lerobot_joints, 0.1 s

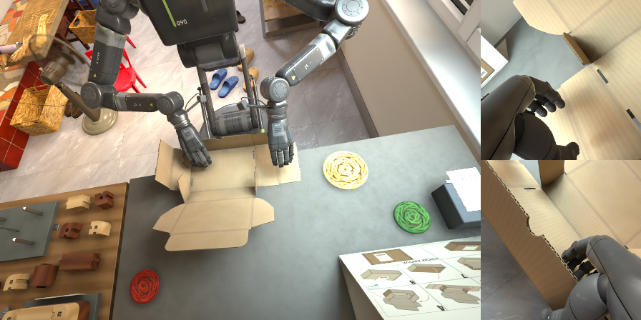R joints 44 37 -72 116 13 -66 57, 437 -62 12, 12 5 -99, 93 35 13, 63, tips 15 9 124, 21 86 125, 3 88 125, -12 80 122, -27 82 109. L joints 68 51 -86 109 35 -62 67, 499 198 44, 0 0 -100, -100 7 0, 52, tips 15 -17 124, 21 -83 125, 4 -85 125, -13 -85 122, -27 -86 110. Torso joints 272. Base. Camera 920 167 802, -48 -11 -87, 10 98 -17
{"right_j1.pos": 44.2, "right_j2.pos": 36.8, "right_j3.pos": -72.0, "right_j4.pos": 115.7, "right_j5.pos": 13.4, "right_j6.pos": -66.1, "right_j7.pos": 57.3, "right_grip.pos": 65, "right_thumb_x.pos": 15.2, "right_thumb_y.pos": 9.0, "right_thumb_z.pos": 124.2, "right_index_x.pos": 20.6, "right_index_y.pos": 85.5, "right_index_z.pos": 125.2, "right_middle_x.pos": 3.3, "right_middle_y.pos": 87.9, "right_middle_z.pos": 124.9, "right_ring_x.pos": -12.3, "right_ring_y.pos": 79.8, "right_ring_z.pos": 121.8, "right_little_x.pos": -27.4, "right_little_y.pos": 81.8, "right_little_z.pos": 109.0, "left_j1.pos": 67.6, "left_j2.pos": 51.1, "left_j3.pos": -85.6, "left_j4.pos": 109.2, "left_j5.pos": 35.1, "left_j6.pos": -62.1, "left_j7.pos": 66.8, "left_grip.pos": 55, "left_thumb_x.pos": 15.5, "left_thumb_y.pos": -16.7, "left_thumb_z.pos": 124.1, "left_index_x.pos": 20.6, "left_index_y.pos": -82.9, "left_index_z.pos": 125.4, "left_middle_x.pos": 3.8, "left_middle_y.pos": -85.5, "left_middle_z.pos": 124.7, "left_ring_x.pos": -12.5, "left_ring_y.pos": -85.2, "left_ring_z.pos": 121.8, "left_little_x.pos": -27.2, "left_little_y.pos": -85.9, "left_little_z.pos": 109.6, "t1.pos": 271.5, "forward.pos": 0.0, "left.pos": 0.0, "turn_left.pos": 0.0}

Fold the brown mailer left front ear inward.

{"right_j1.pos": 44.2, "right_j2.pos": 36.7, "right_j3.pos": -72.2, "right_j4.pos": 115.1, "right_j5.pos": 14.6, "right_j6.pos": -66.2, "right_j7.pos": 56.9, "right_grip.pos": 62, "right_thumb_x.pos": 15.3, "right_thumb_y.pos": 9.3, "right_thumb_z.pos": 124.2, "right_index_x.pos": 20.8, "right_index_y.pos": 84.2, "right_index_z.pos": 125.5, "right_middle_x.pos": 4.5, "right_middle_y.pos": 83.4, "right_middle_z.pos": 124.8, "right_ring_x.pos": -12.4, "right_ring_y.pos": 79.6, "right_ring_z.pos": 121.8, "right_little_x.pos": -27.2, "right_little_y.pos": 81.7, "right_little_z.pos": 109.0, "left_j1.pos": 65.9, "left_j2.pos": 57.1, "left_j3.pos": -86.8, "left_j4.pos": 115.9, "left_j5.pos": 32.7, "left_j6.pos": -61.5, "left_j7.pos": 69.0, "left_grip.pos": 56, "left_thumb_x.pos": 15.1, "left_thumb_y.pos": -13.2, "left_thumb_z.pos": 124.3, "left_index_x.pos": 20.6, "left_index_y.pos": -80.9, "left_index_z.pos": 125.4, "left_middle_x.pos": 3.8, "left_middle_y.pos": -80.5, "left_middle_z.pos": 125.7, "left_ring_x.pos": -12.5, "left_ring_y.pos": -81.1, "left_ring_z.pos": 121.8, "left_little_x.pos": -27.2, "left_little_y.pos": -82.9, "left_little_z.pos": 109.6, "t1.pos": 271.0, "forward.pos": 0.1, "left.pos": 0.1, "turn_left.pos": 0.0}
